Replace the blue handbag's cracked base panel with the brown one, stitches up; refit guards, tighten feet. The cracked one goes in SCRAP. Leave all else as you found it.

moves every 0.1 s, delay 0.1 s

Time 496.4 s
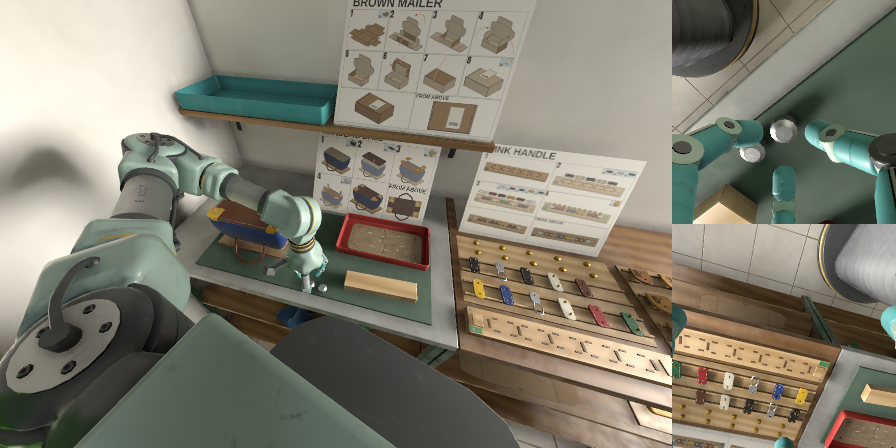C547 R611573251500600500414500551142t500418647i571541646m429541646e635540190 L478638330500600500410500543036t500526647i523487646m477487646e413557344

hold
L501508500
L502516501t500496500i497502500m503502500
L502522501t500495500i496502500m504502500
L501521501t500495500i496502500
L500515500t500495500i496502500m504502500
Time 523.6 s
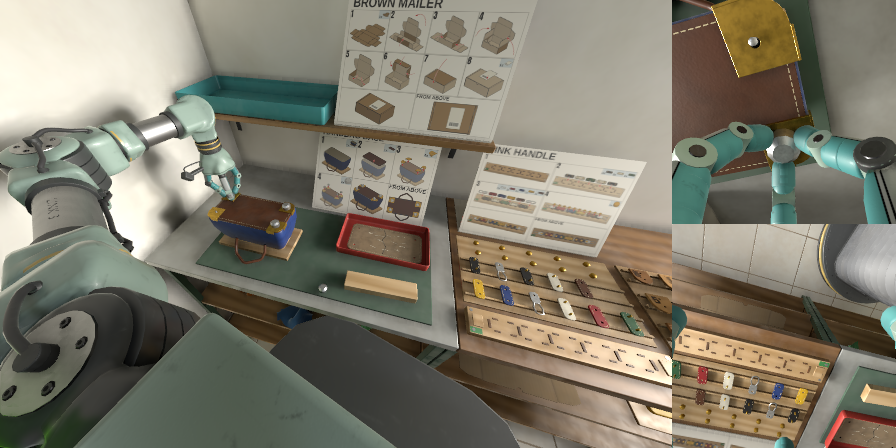C547 R611573251500600500414500551142t500418647i571541646m429541646e635540190 L413613393499600499400500506019t500517646i515491646m485491646e388551327

L500498498500534500500
L500497498500534500500
L500497499500534500500
L500498499500534500500
L500498498500534500500
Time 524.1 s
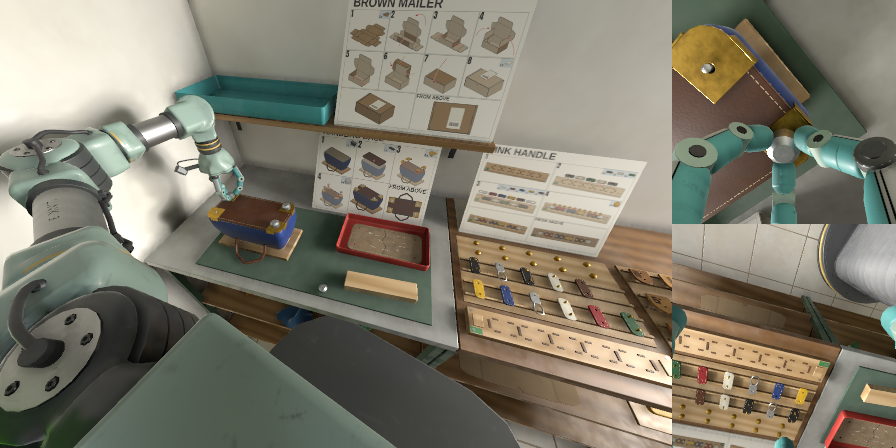C547 R611573251500600500414500551142t500418647i571541646m429541646e635540190 L413613392499600500413500550019t500517646i515491646m485491646e388552326

L501497498500534500500i484510490m515510491
L500497498500534500500
L500497499500534500500e502498501
L500497499500534500500
L500497499500534500500
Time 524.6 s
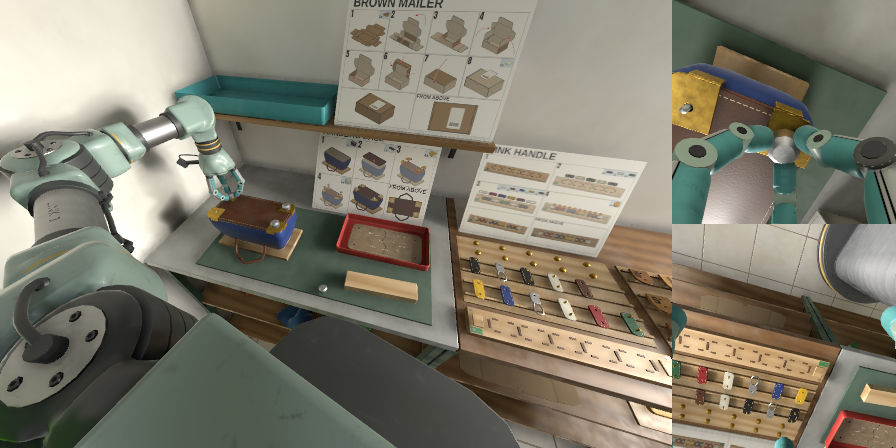C547 R611573251500600500414500551142t500418647i571541646m429541646e635540190 L413614392499600500444500583019t500517646i515491646m484492646e388552326

L501498498500534500500i485511491m517507491
L501498498500535500500
L501498498500531500500i487513491m519504491
L500498498500524500500
L500497498500518500500i489516491m519502491
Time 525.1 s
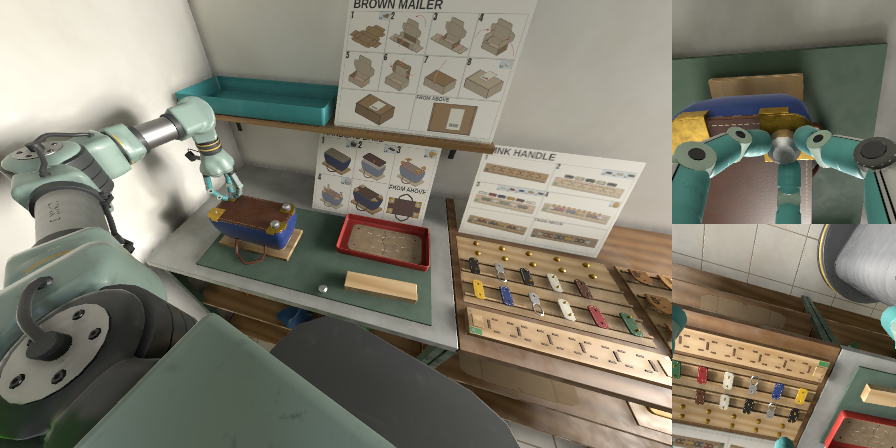C547 R611574251500600500414500551142t500418647i571541646m429541646e635540189 L413614392499600500489500599019t500517646i512488646m482495646e388553326

L500498498500495500500i490517491m520500491
hold
Li490518491m521498492
hold
hold
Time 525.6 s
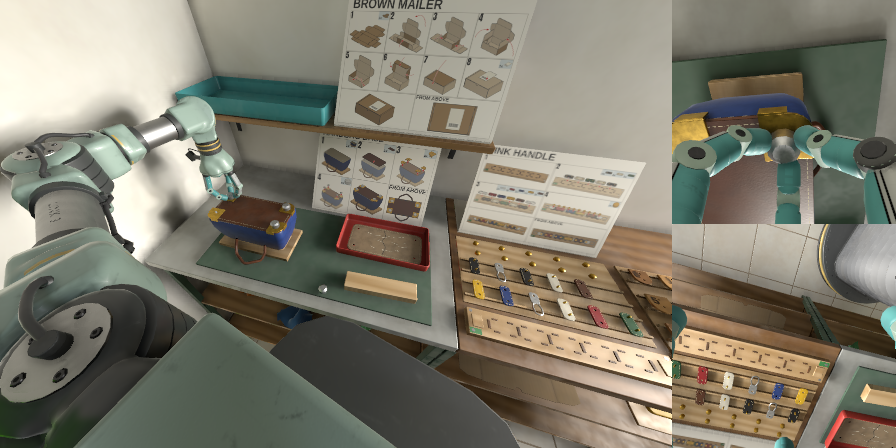C547 R611574251500600500414500551142t500418647i571541646m429541646e635540190 L413614392499600500485500599018t500517646i513489646m483495646e388553326

L500498498500505500500i489518491m520498492
L500498498500509500500
L500498498500510500500
Li490519490m521497491
hold
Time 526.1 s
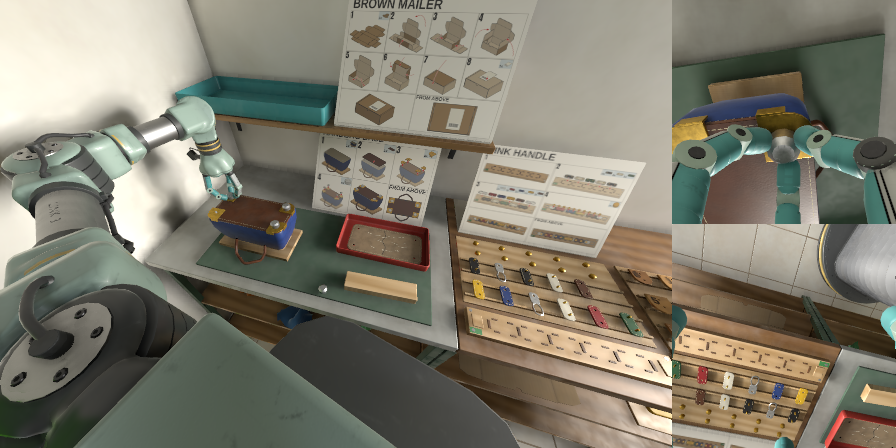C547 R611574251500600500414500551142t500418647i571541646m429541646e635540189 L413614392499600500491500600019t500517646i514489646m483495646e388553326

hold
hold
L500497498t500494497i493508496m510501496
Lt500501500i499500500m500501500
L500495498t500501500i501499500m499499500
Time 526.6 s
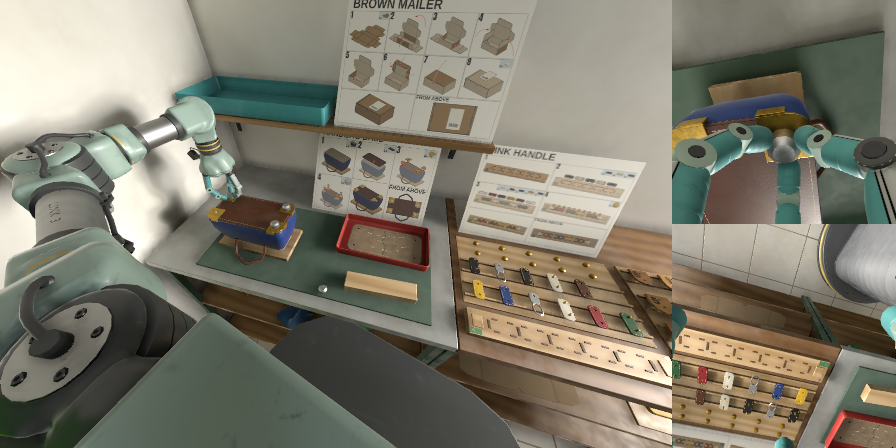C547 R611574251500600500414500551142t500418647i571541646m429541646e635540189 L413614392499600500493500600019t500518646i515490646m483495646e388553326

L501493498m500499500
L503483497t500500499i502499500m500498500
L508474493t500502500i503499500m498498500
L522473480500497500500t500507500i506497500m496496500
L539479466500493500500m496495500
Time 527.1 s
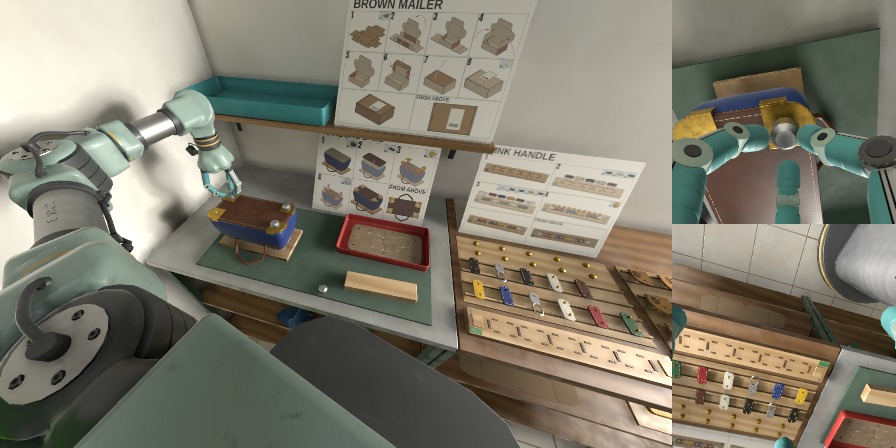C547 R611574251500600500414500551142t500418647i571541646m429541646e635540190 L414609391500600500493500600025t500520647i517489646m480493646e388552326

L553488453500490500500t500504500i504499500
L562494447500488500500m499497501
L565497443500488500500
L567498442500487499500i501500500
L568499441499487499500e513493512
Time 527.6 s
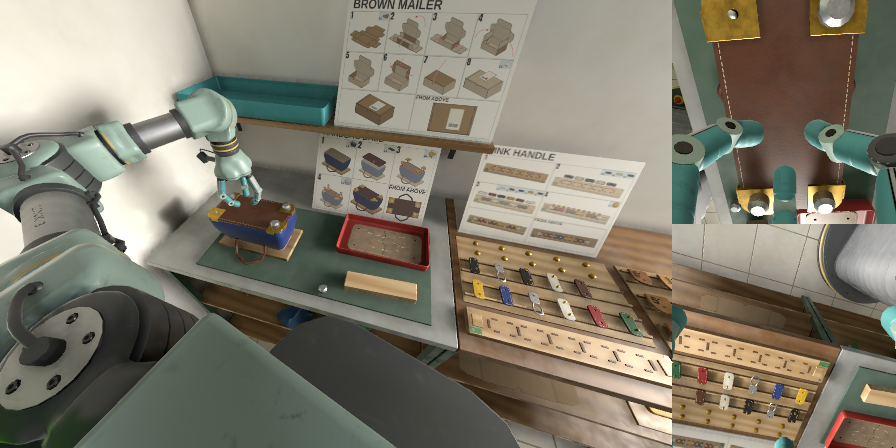C547 R611574251500600500414500551142t500418647i571541646m429541646e635540190 L435605374499600501480499598035t500526647i522487646m477487647e386551324

L568499442499487499500
L567499442499487500500
L567499442499487500500
L567499442499487500500
L566499441499487499500
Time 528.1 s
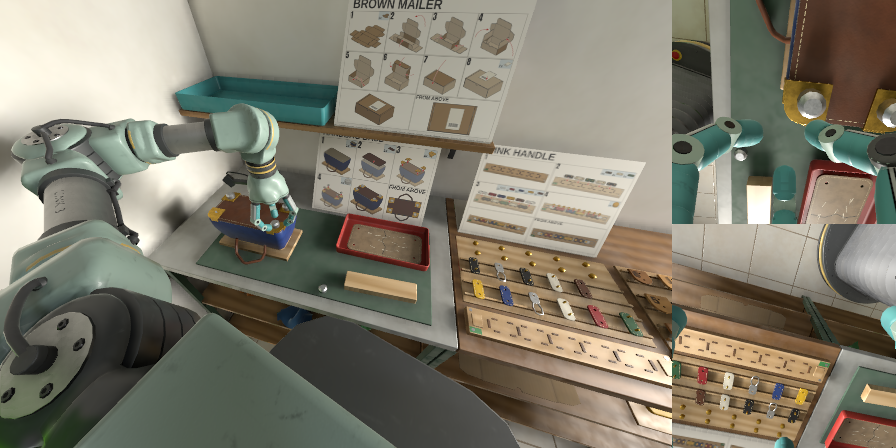C547 R611574251500600500414500551142t500418647i571541646m429541646e635540190 L462605351499600500463499593036t500526647i523487646m477487647e393548331

L566502442500487499500
L563508444500487499500
L550528455500487499500
L535551468499487499500
L518569482499488499500
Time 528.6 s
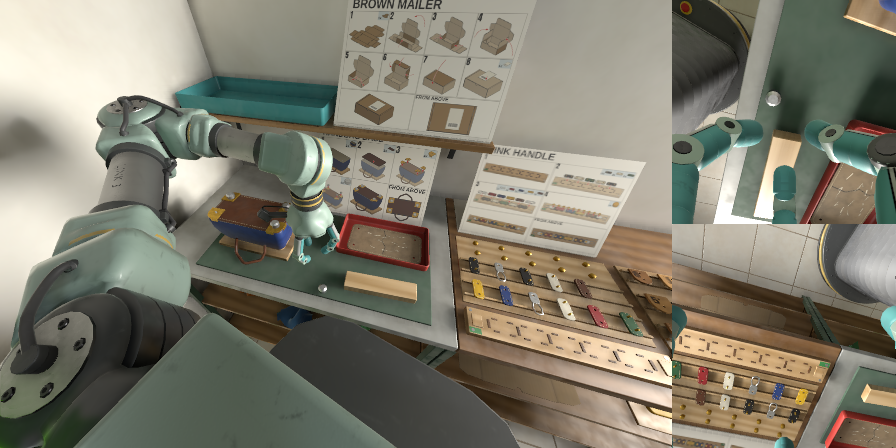C547 R611574251500600500414500551142t500418647i571541646m429541646e634540190 L485610331499600501448499585036t500526647i523487646m477487647e416543345

L507575492499489499500
L500567497
L498555499
L498535499
hold
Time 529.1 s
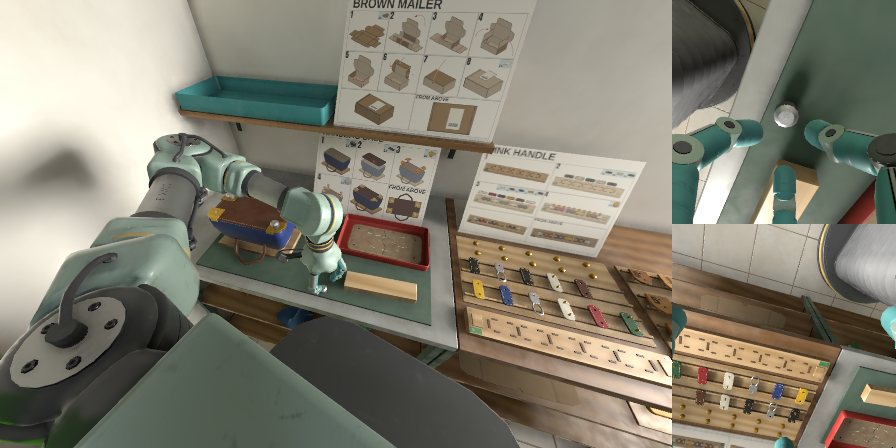C547 R611574251500600500414500551142t500418647i571541646m429541646e635540190 L489636327500600499438500579036t500526647i523487646m477487647e424560348

hold
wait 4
L499499500
hold
hold
L499499500
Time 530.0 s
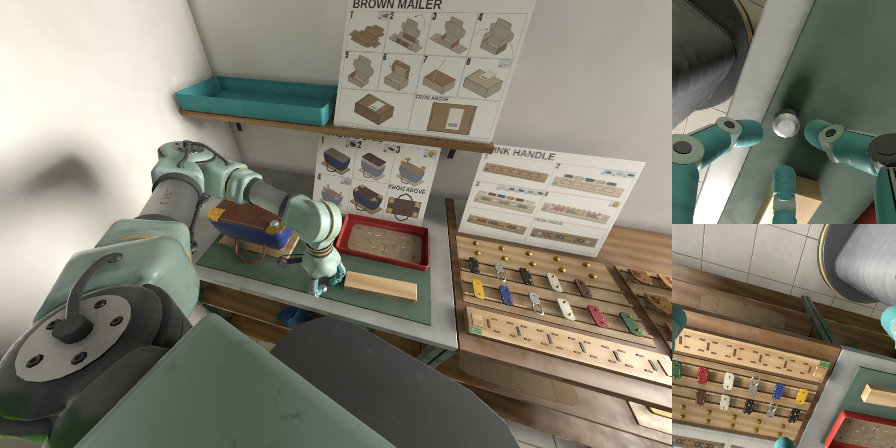C547 R611574251500600500414500551142t500418647i571541646m429541646e634540190 L489639327500600500438500579036t500526647i523487646m477487647e423563348

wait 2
L498508500
L497517500t500496500i497502500m505502500
L497523500t500495500i496502500
L497522500t500495500i496502500m505503500
L498515500t500495500i496502500m505503500
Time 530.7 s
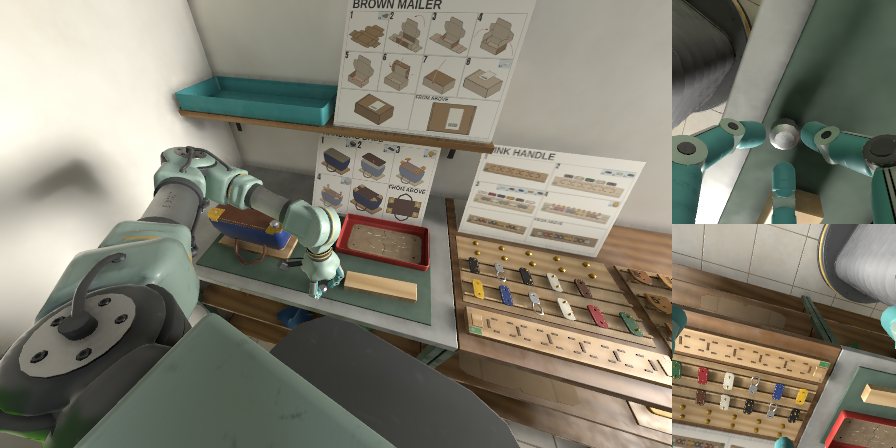C547 R611574251500600500414500551142t500418647i571541646m429541646e634540190 L488644328500600500438500579029t500522647i520489647m481489647e423566348

Lt500495500i496502500m505503500
Lt500495500i496502500m503502500
Lt500499499i499501499m503501498
Lt500495498i494504497m508505496
Lt500491496i489507494m513508493
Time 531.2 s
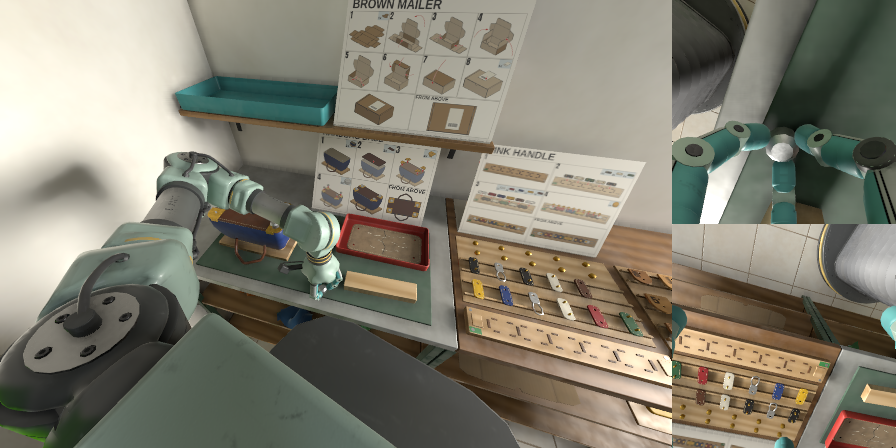C547 R611574251500600500414500551142t500418647i571541646m429541646e634540190 L488647328500600500438500579021t500518647i517490647m484491647e423568347

Lt500489495i486508493m514509492
L500498499
L500491499
L500482499m513508493
L499469500i486507493
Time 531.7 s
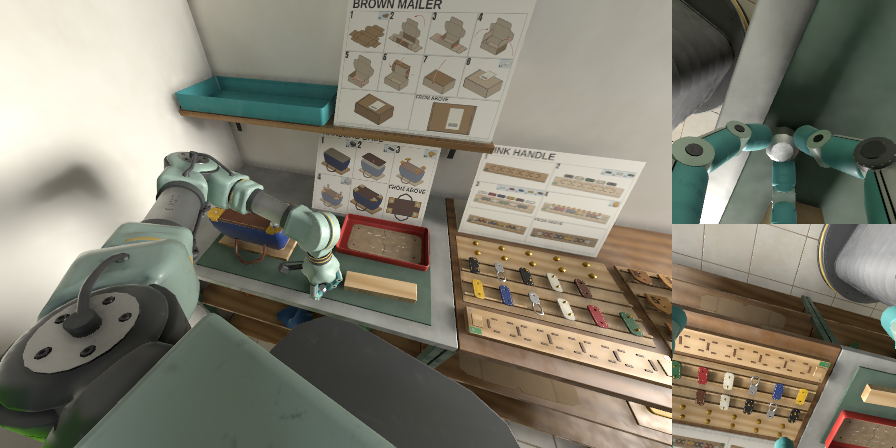C547 R611574251500600500414500551142t500418647i571541646m429541646e634540190 L488646328500600500438500579019t500517646i517491646m486492646e423568347

L499458500500498500500
L499448500500491500500
L500442499500481500500
L500441499500468500500
L498443499500456501500
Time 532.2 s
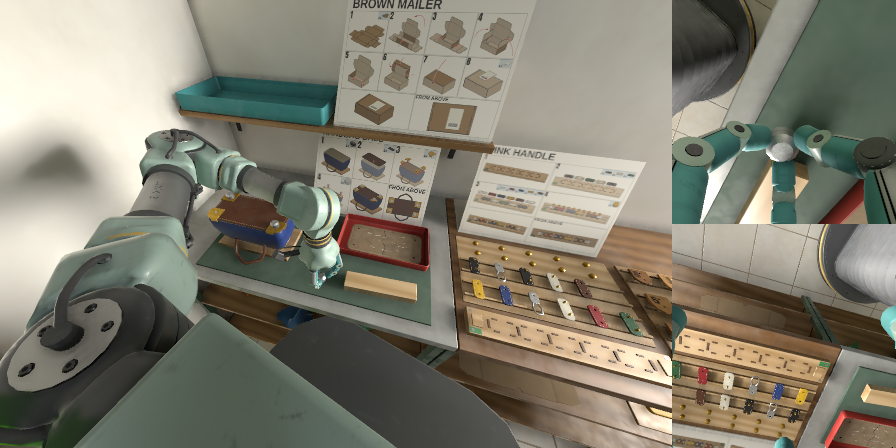C547 R611574251500600500414500551142t500418647i571541646m429541646e634540190 L488629328500600500430500571019t500517646i517491646m486492646e422557348

L494445502500448501500
L487449505500445501500
L477457511500444500500
L467468516500444500500
L458480521500443500500
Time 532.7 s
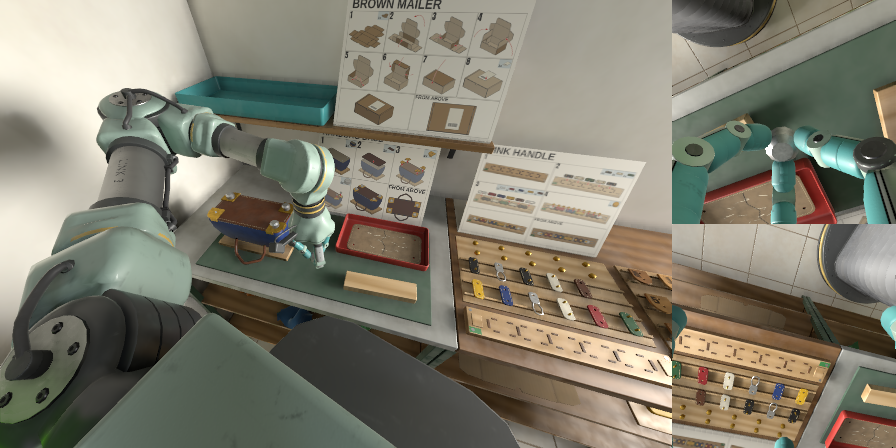C547 R611574251500600500414500551142t500418647i571541646m429541646e634540190 L482608331500600500400500502019t500517646i517491646m486492646e414539343

L453490523500443500500
L451496524500443500500
L452498525500444500500
L452499525500444500500
L452499525500444500500
